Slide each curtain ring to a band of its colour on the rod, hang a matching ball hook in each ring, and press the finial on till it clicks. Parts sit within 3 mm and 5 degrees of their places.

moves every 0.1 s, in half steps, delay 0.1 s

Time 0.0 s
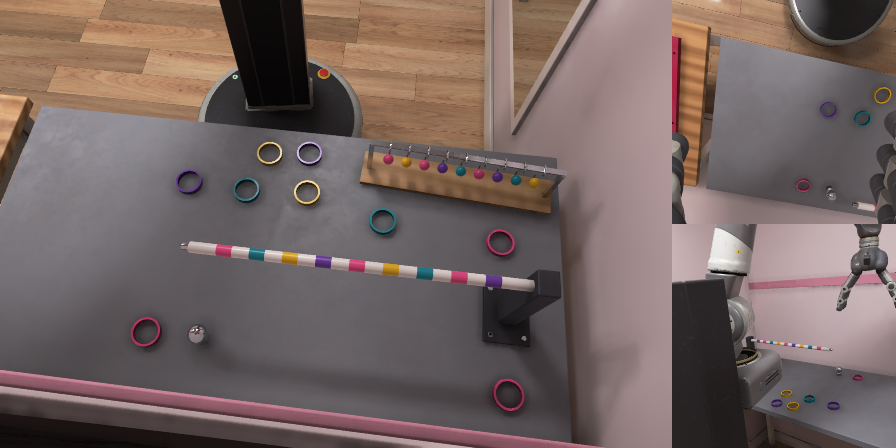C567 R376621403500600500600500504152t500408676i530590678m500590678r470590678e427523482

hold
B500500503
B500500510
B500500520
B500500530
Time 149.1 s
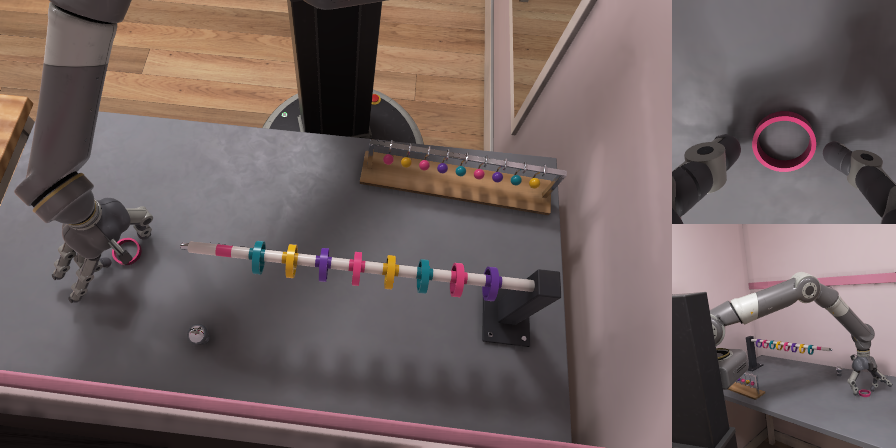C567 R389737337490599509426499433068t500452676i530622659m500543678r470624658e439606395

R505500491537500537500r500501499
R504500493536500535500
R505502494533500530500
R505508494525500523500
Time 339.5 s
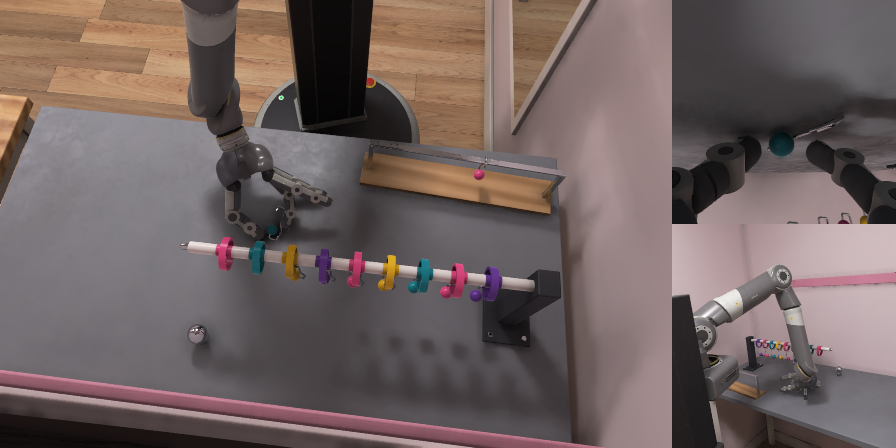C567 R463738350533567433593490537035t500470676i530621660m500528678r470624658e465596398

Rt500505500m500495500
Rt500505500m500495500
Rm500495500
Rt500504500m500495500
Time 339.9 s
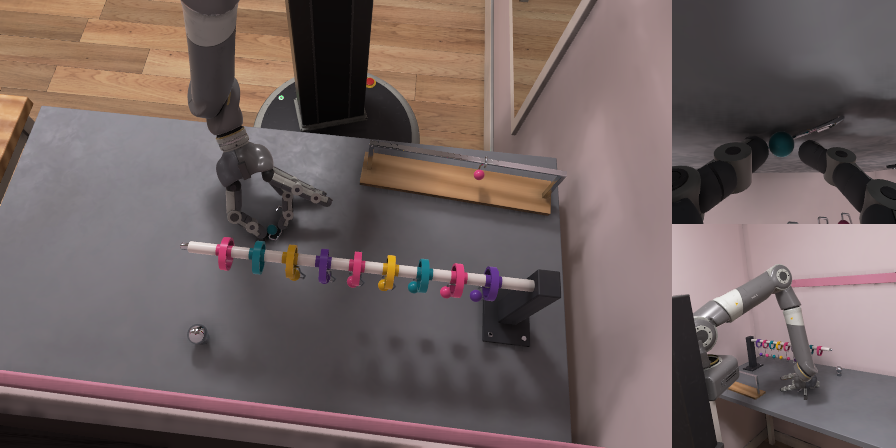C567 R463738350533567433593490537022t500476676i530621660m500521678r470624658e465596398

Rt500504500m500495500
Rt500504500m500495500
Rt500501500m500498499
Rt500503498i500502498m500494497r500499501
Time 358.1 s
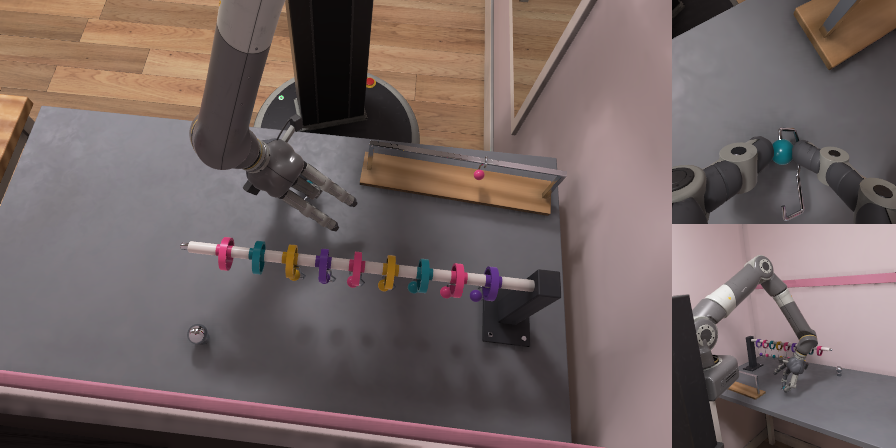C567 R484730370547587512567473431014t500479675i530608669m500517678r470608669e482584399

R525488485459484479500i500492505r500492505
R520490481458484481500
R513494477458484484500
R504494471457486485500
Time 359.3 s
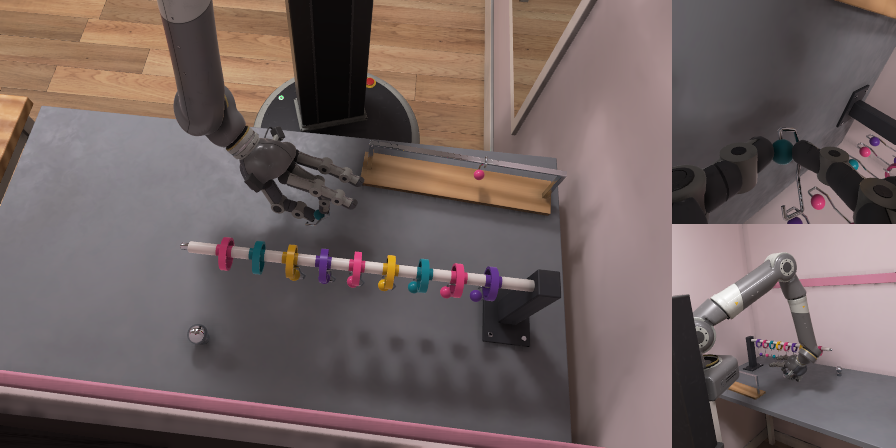C567 R485722350565562456573433513014t500479675i530599675m500517678r470599675e452585412

R467480462457498523500
R466480461457500523500
R463480461459500525500
R461482459459500525500
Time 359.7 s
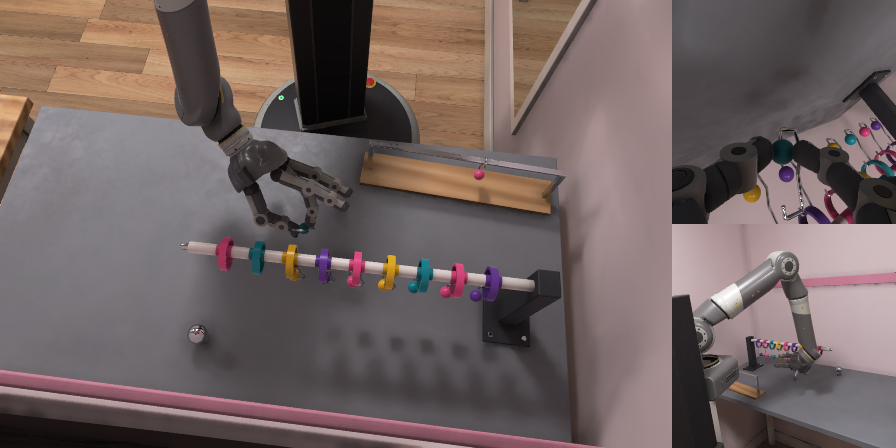C567 R479718342556556440582451531014t500479675i530599675m500517678r470599675e449585414

R463484461461500522500
R466486466468502520500
R473488473474502517500
R484492482481500512500
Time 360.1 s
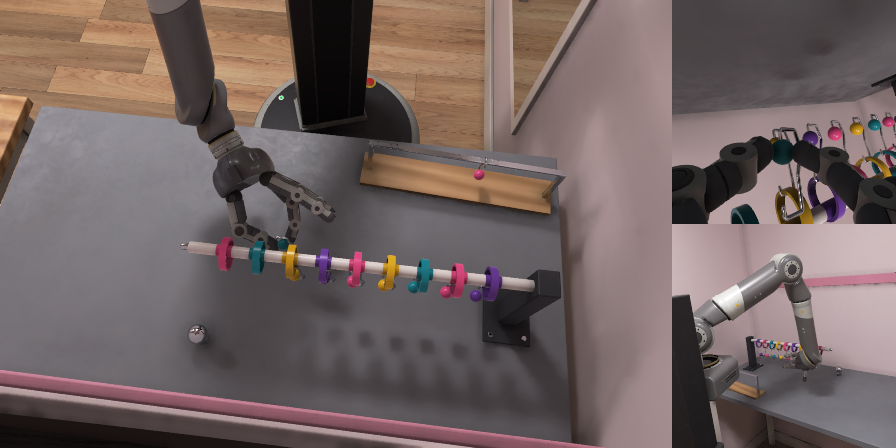C567 R470714334547547425588477541014t500479675i530599675m500517678r470599675e445587415

R490496491489502506500
hold
hold
hold
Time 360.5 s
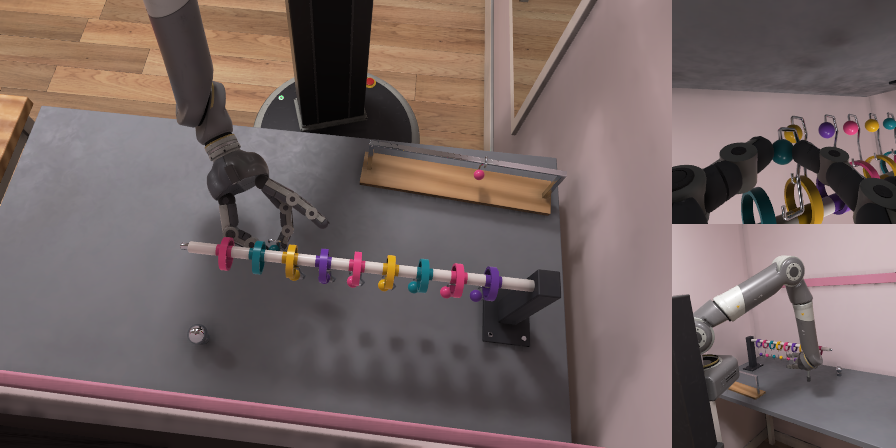C567 R468713331544542421590486542014t500479675i530599675m500517678r470599675e444589415

R499500486
R497498470500502500500
R498500466500504503500
R497500468
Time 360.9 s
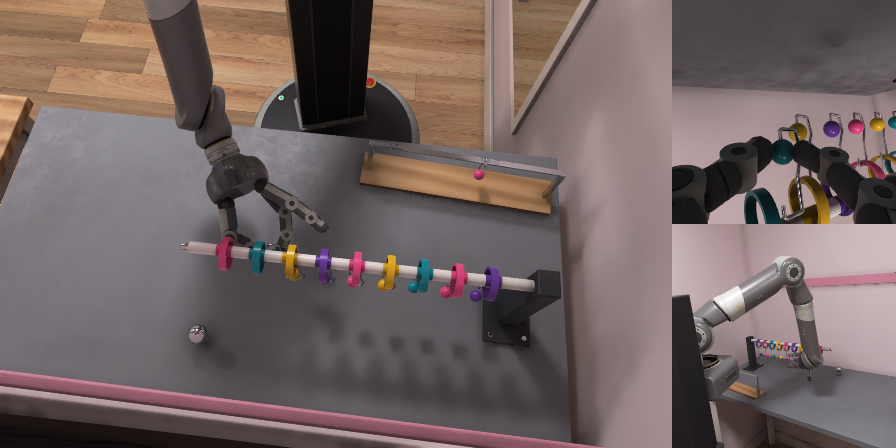C567 R467712327543542420590486541014t500479675i530599675m500517678r470599675e445590413

R490498478500502500500
R484500488500502497500
R481500497
R483502501498500496500
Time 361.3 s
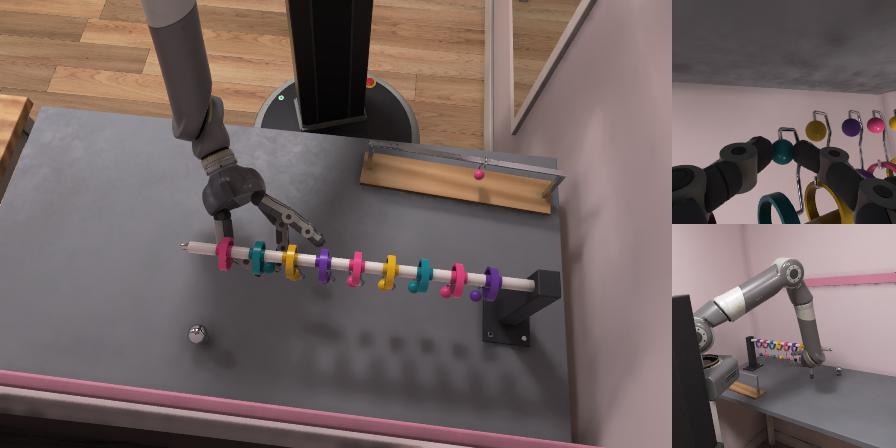C567 R465712322542542420591486540014t500479675i530599675m500517678r470599675e445591413

R487506502
R493512502498500496500
R497516500500500494500
R500518500500500494500
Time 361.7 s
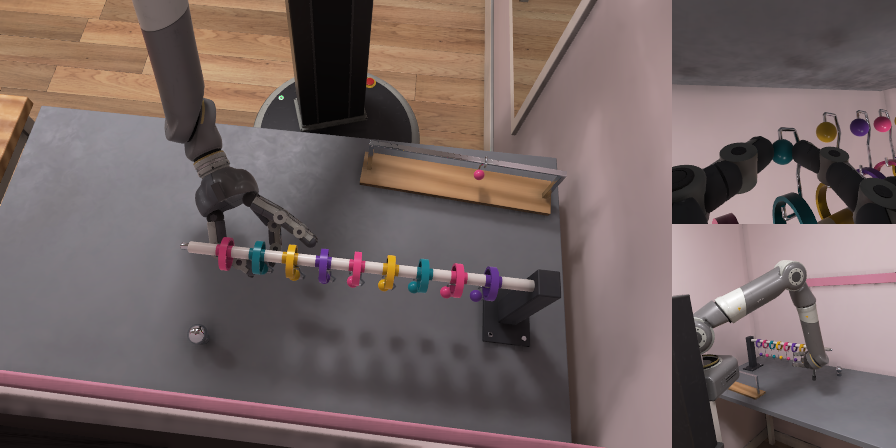C567 R462714323543540419590484540014t500479675i530599675m500517678r470599675e442594413

R500510500
hold
hold
Rt500508497m500489496
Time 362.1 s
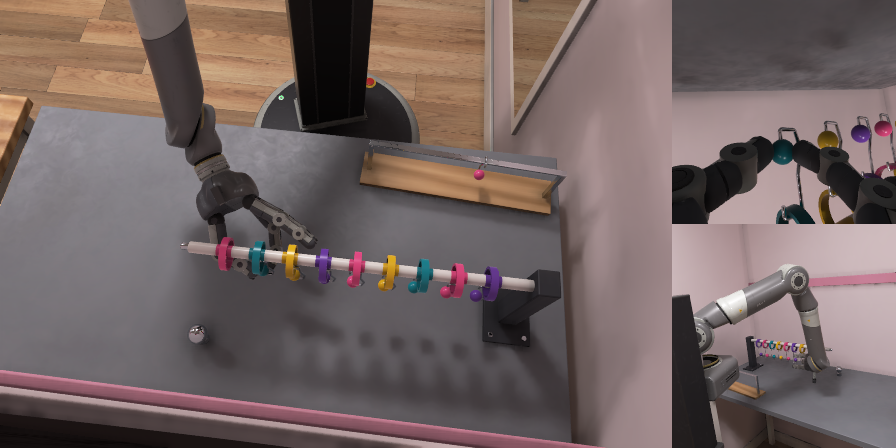C567 R462716323544539419590481540014t500479675i530599675m500517678r470599675e441597413

Rt500503499m500496499
R500498503t500499500m500501500
R497498506t500498500m500502500
R491492519t500496500m500503500
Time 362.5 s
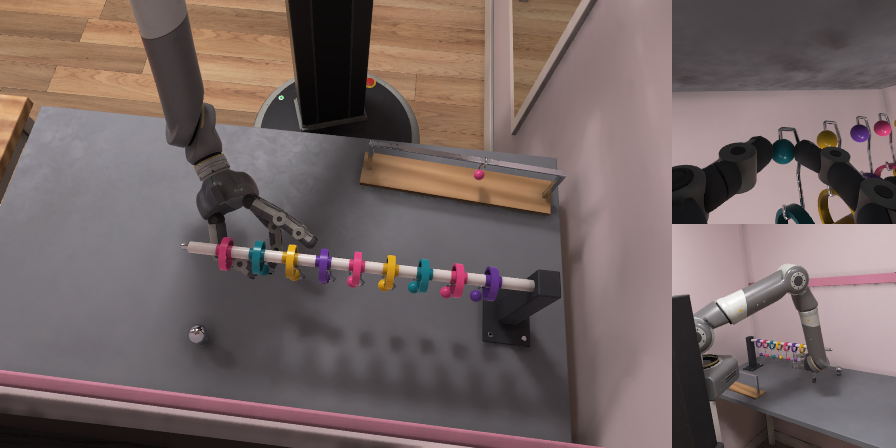C567 R462716323544539419590482540017t500478676i530599675m500519678r470599675e441597413

R489484533503498500500t500495500m500504500
R506474546507490501500t500493500i500512492m500508500r500512492
R532468554513480504500i500515491m500507500r500519488
R561468555519470506500t500496500i500516489r500519487
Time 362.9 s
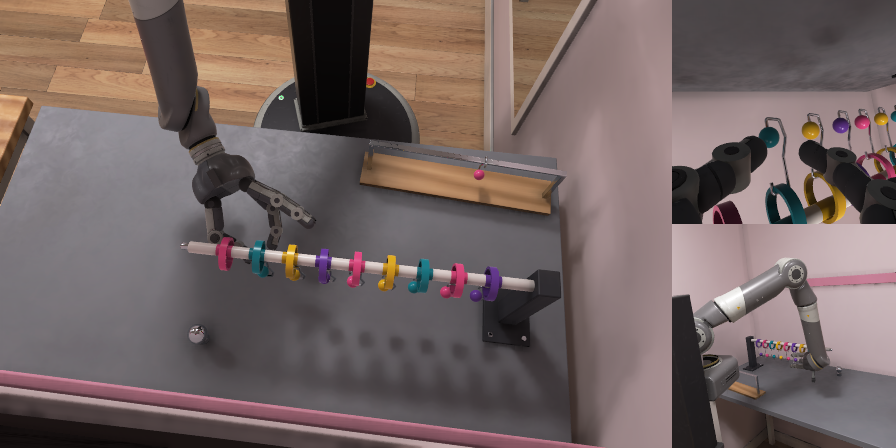C567 R463712331548542423588481544028t500473676i530605672m500524678r470605672e441591416

R580468554523464507500i500514489r500513490
R589470551526460507500i500511491m500501500
R594474548526458507500r500505496
R600480542524458509500i500504497r500505496
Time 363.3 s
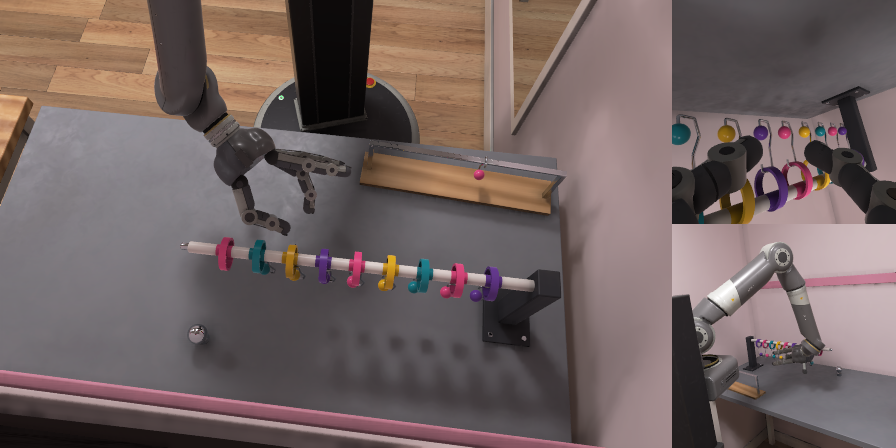C567 R480705344563556446575476562034t500470676i530622659m500528678r470619662e453577416

R601484535525458512500r500505496
R605490528523458513500r500503497
R609494523521458516500
R610496525521458519500
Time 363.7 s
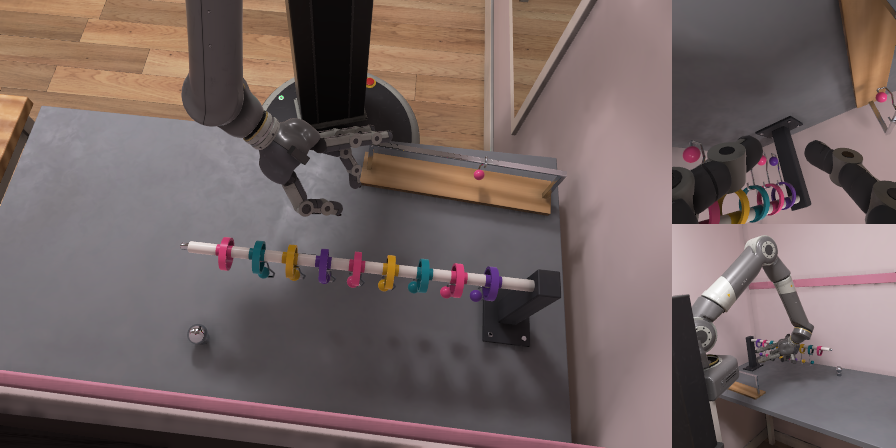C567 R503703352569569478555470578035t500470676i530625657m500528678r470623658e470570414

R610494525521460525500
R610496527521464527500
R612496529517466529500
R611498533513470533500
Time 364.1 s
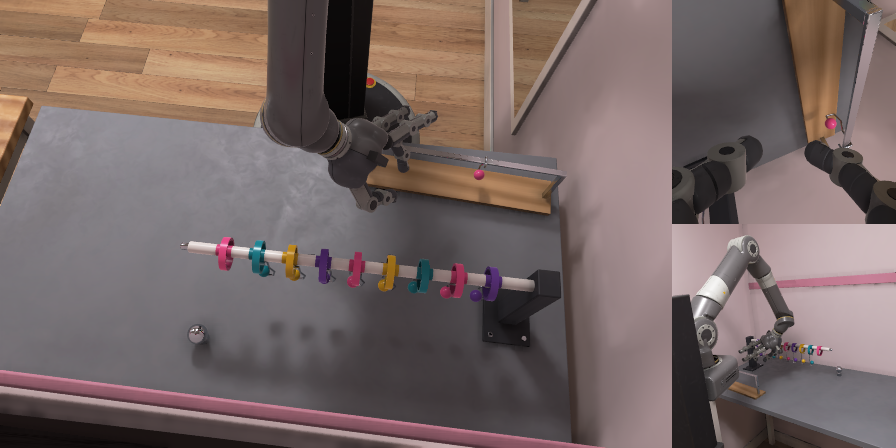C567 R527702358557582508537465586035t500470676i530625657m500528678r470624657e492566411

R609498535509472535500
R609502535503474535500e600494524
R605504533499476534500e596498528
R599506534497478533500e601504532
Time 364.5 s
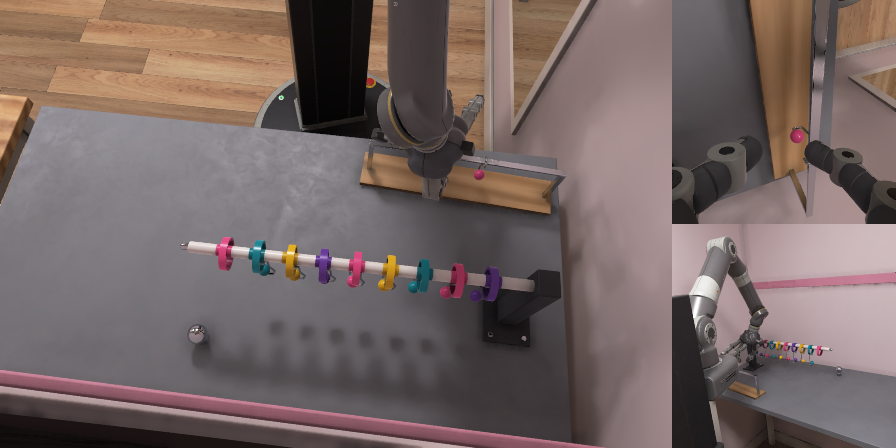C567 R553703367527593522526470592035t500470676i530625657m500528678r470624657e522564416

R595506532494480533500e601508535
R578506528494484527500
R558504520494488519500
R529504510496492510500e542510519
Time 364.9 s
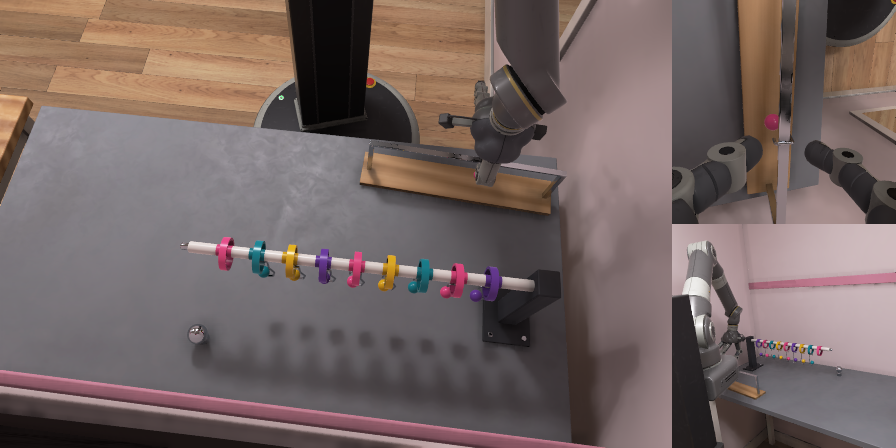C567 R569704373507597521519478596035t500470676i530625657m500528678r470624657e537566421

Re519504509
R500500500
hold
R500502500
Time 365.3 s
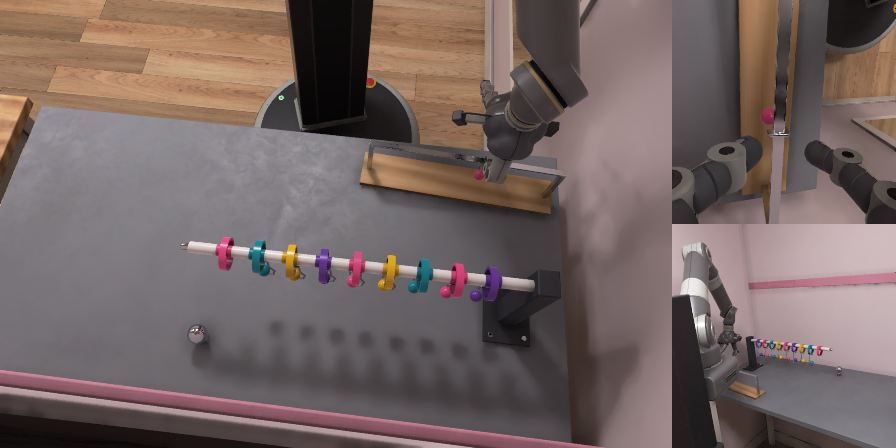C567 R571704373503598520518479596035t500470676i530625657m500528678r470624657e542567424

R500514500
R500530500
R499538499
R499538499
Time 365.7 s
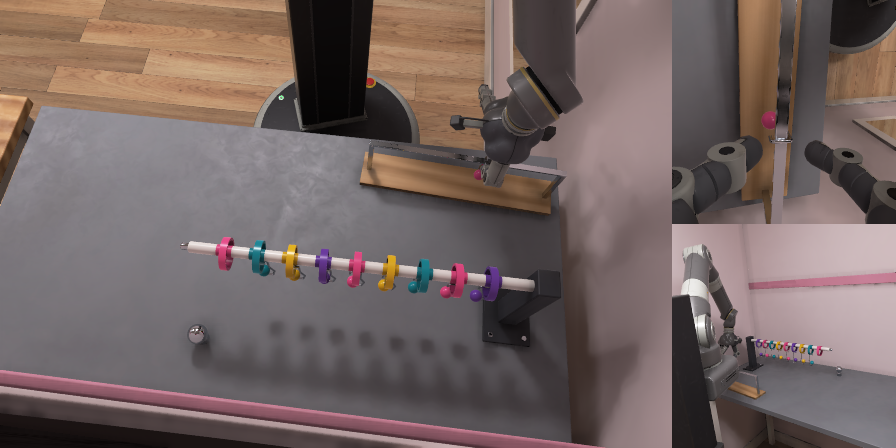C567 R571709373503598520518479596035t500470676i530625657m500528678r470624657e543569423

R501522499
R500506500
hold
hold
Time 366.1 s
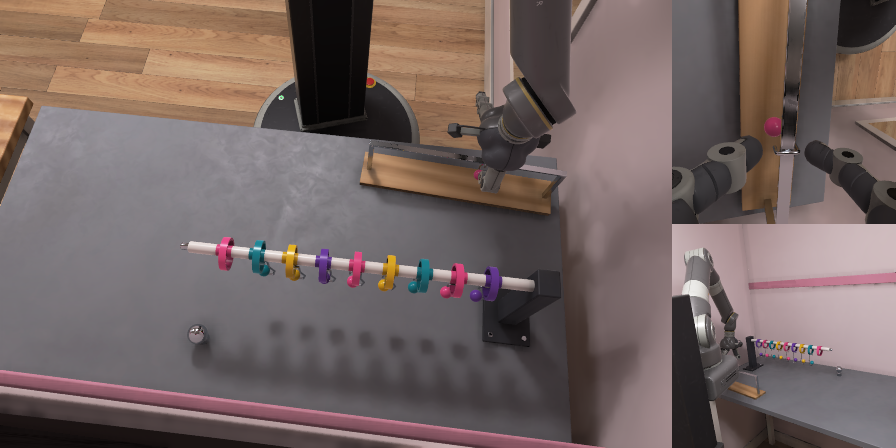C567 R571713373504598520518479596035t500470676i530625657m500528678r470624657e545572420

R500500500t500503500m500496500
Rt500505500m500495500
Rm500495500
Rt500505500m500495500
Rt500505500m500495500
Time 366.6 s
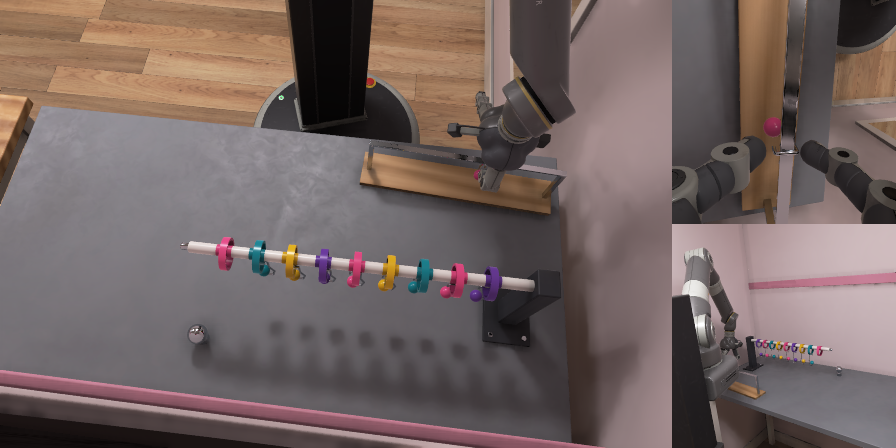C567 R571713373504598520518479596027t500473676i530625657m500524678r470624657e545572420

Rt500505500m500495500
Rt500505500m500500499
Rt500501500m500497499
Rt500503498i500499501m500492497r500498502
